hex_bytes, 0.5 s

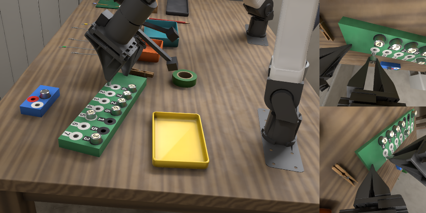R -51 377 716, -32 78 -54, -41 -63 -66, 0. L -82 358 658, -53 83 15, -26 0 -96, 18. Camera 407, 4 55 83, 100 -8 0

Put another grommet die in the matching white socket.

800800800800800800FFF8598087C47FB890811D4B
